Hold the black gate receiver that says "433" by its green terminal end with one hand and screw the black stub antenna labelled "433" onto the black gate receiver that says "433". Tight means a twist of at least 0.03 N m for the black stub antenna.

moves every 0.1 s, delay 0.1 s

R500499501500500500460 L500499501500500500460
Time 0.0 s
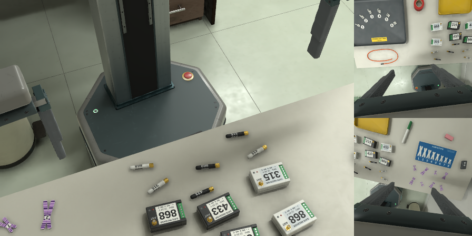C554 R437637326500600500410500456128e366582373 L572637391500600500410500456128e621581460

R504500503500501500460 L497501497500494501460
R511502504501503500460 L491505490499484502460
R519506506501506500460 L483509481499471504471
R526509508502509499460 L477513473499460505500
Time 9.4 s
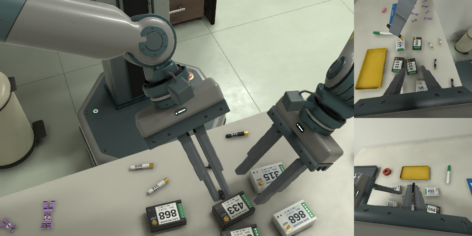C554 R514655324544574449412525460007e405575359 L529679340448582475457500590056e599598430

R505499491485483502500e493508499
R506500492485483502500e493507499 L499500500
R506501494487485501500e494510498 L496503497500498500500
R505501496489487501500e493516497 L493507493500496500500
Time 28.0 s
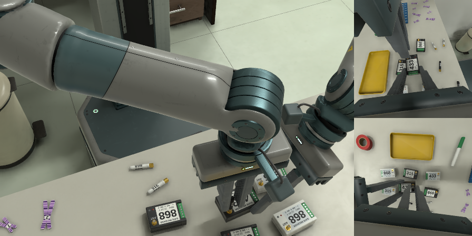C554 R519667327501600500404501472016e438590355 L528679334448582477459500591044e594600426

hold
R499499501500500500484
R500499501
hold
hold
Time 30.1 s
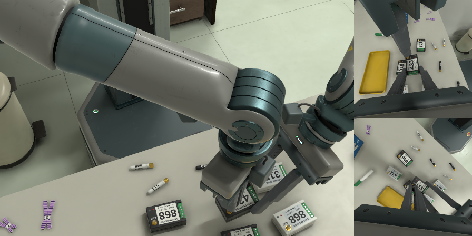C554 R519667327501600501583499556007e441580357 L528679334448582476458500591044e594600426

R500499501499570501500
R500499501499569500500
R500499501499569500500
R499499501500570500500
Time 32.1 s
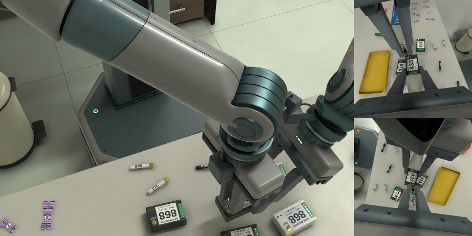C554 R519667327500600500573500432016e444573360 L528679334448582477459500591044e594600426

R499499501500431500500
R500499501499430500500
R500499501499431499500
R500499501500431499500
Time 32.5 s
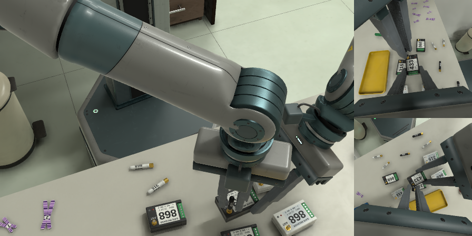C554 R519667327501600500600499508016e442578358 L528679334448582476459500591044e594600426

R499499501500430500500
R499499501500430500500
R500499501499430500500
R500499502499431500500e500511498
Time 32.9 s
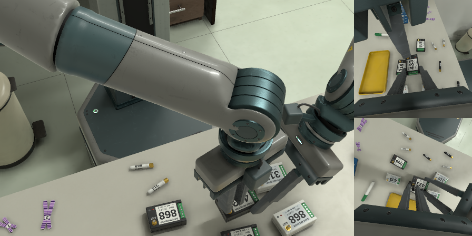C554 R519667326500600500561500580016e440583356 L528679334448582477459500591044e594600426

R500499501499430500500
R500499502500430500500
R500499501500430500500
R500499501500430500500e502510498
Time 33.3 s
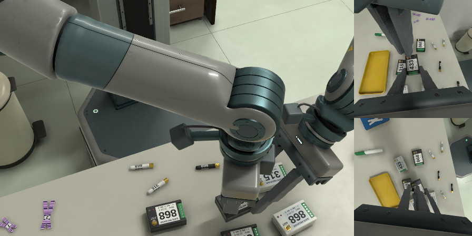C554 R519667327500600500492500600016e439586356 L528679334448582476459500591044e594600426

R499499501500430500500
R499499501500431500500
R499499502500431500500
R500499501499431500500
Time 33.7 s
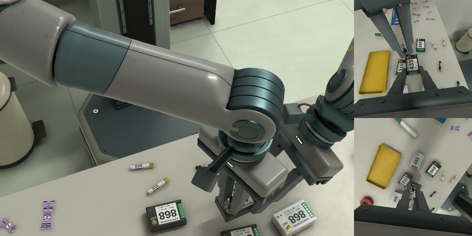C554 R518667327500600500415500552016e438589355 L528679334448582477459500591044e594600426

R500499501499430500500
R500499501500430500500e503507500
R500499501500442500500
R500498501500465500500
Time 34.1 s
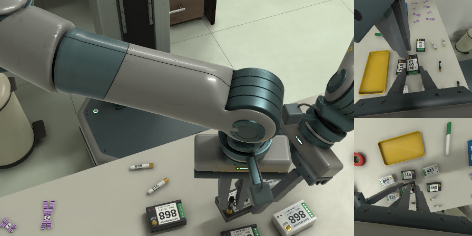C554 R519667326501600500401501484016e438591355 L528679334448582477459500591044e594600426

hold
hold
hold
hold
R500499501500500500484
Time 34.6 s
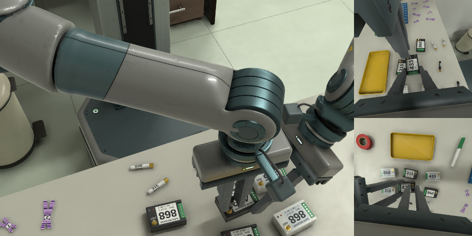C554 R519667326501600500404501472016e438591355 L528679334448582477459500591044e594600426

hold
hold
R499499502
R499499502500513500500
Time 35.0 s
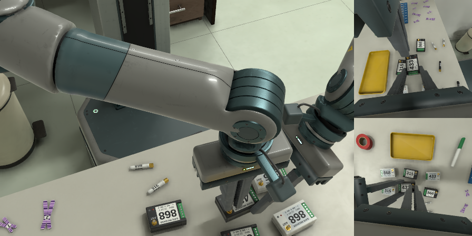C554 R519667326500600500404501472007e438591355 L528679334448582477459500591044e594600426

R499499502500535500500
R500499501500555500500 L500499501
R500499501500565500500
R500499501500569500500
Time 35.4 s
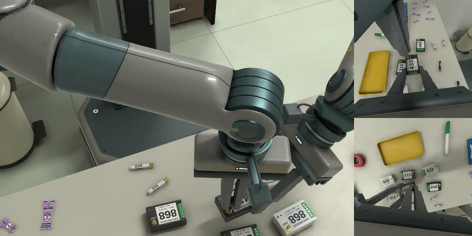C554 R519667326500600500406500534007e438590355 L528679334448582476459500591044e594600426

R500499502500570500500e505493502
R500499502500570500500
R500499501500569500500
R500498501500569500500
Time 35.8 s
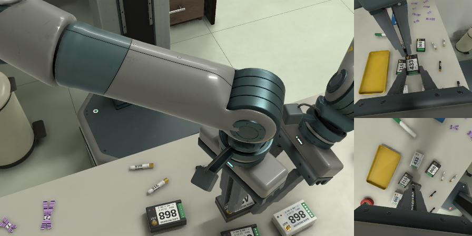C554 R519667327500600500453500588007e439587355 L528679334448582476459500591044e594600426

R500499501500570500500
R500499501500570500500e505491503
R500499501500570500500
R500498501499570500500
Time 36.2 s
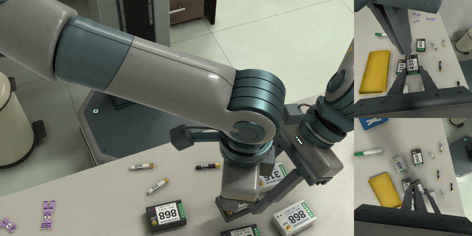C554 R519667327500600501544499590007e440584356 L528679334448582476458500591044e594600426

R500498501499570500500
R500499501499570500500
R500499500500570500500
R500499501500570500500e508490504
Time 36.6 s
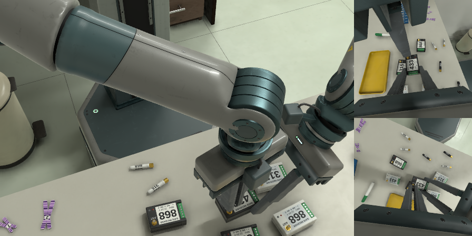C554 R519667327501600501593499537007e441581357 L528679334448582476458500591044e594600426

R499499500500570500500
R499498501499569500500
R499498501500569501500
R500498500500569501500
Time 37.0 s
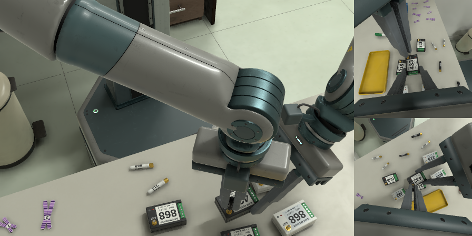C554 R519667327501600500590499456007e442576358 L527679334448582476458500591044e594600426

R500499500500570501500
R499499500500558500500
R499499501499535500500
R499498501499515500500
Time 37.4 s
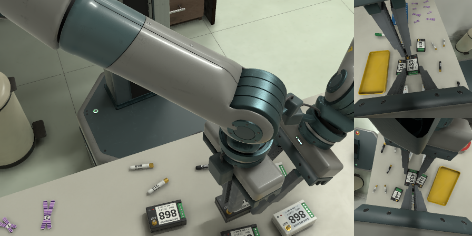C554 R519667327501600500539500408007e444573360 L527679334448582476459500591044e594600426

hold
hold
hold
R499499501500500500510
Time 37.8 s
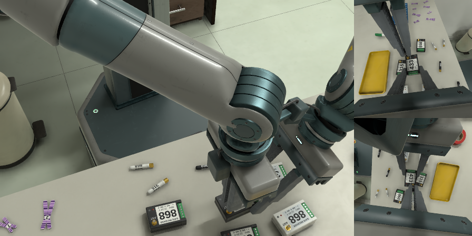C554 R519667327501600500538500407007e444572360 L528679334448582476459500591044e594600426

R499499501500500500509
hold
hold
R500499501499487500500
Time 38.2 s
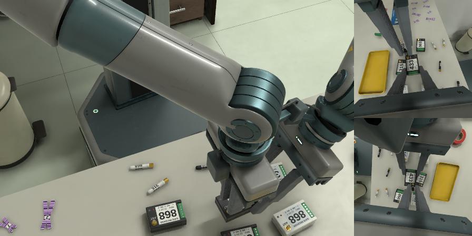C554 R519667327501600500538500407016e444573360 L528679334448582477459500591044e594600426

R500499501499465500500e502507498
R499499501499445500500
R500499502500434500500
R500499501500431500500
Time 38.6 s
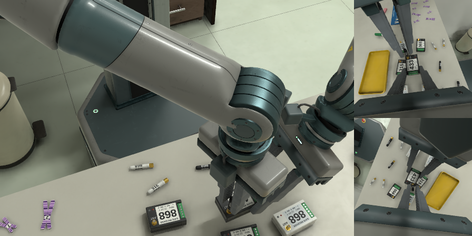C554 R519667327501600500579499439016e443575359 L528679334448582477459500591044e594600426

R500499501500430500500
R499499501499431500500
R499499501499431500500
R499499502499430500500e500514496
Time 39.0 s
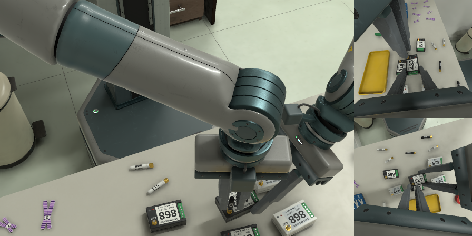C554 R519667327500600500598500518016e441580357 L528679334448582477459500591044e594600426

R500499501500430500500
R500499501500430500500
R500499501500431500500
R499499501499431499500e500511497
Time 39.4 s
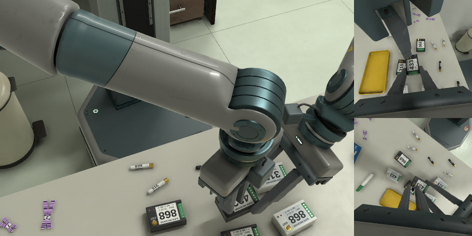C554 R519667326500600500552500585016e440584356 L528679334448582477459500591044e594600426

R500499502500431499500
R500499501500430500500
R500499501500430500500
R500499501499430500500
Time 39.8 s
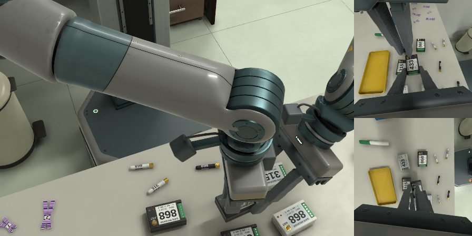C554 R519667326500600500462500593016e439587355 L528679334448582476459500591044e594600426

R499499501499431500500e501507499
R499498502499430500500
R499498501500430500500
R500499501500430500500
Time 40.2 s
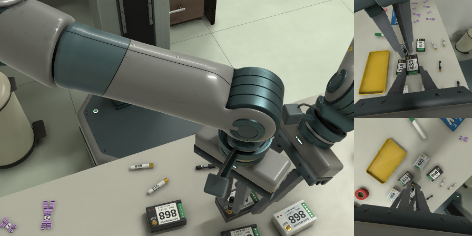C554 R518667327500600500410501543016e438589355 L528679334448582476459500591044e594600426

R500500501500431500500
R500500501499443500500
R500499501499465500500
hold
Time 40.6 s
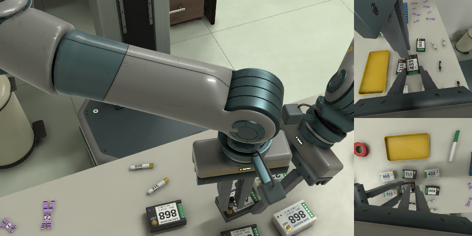C554 R519667326501600500403501474016e437592354 L528679334448582477459500591044e594600426

hold
hold
hold
R500499502500500500484
hold
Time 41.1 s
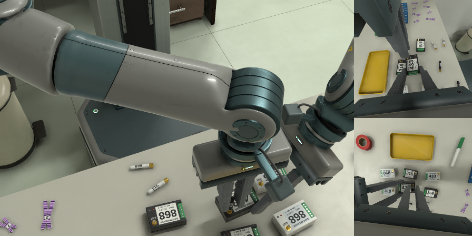C554 R519667326501600500404501473014e438592354 L528679334448582477459500591044e594600426

hold
hold
R499499501500512500500
R499499501500533500500e505496501
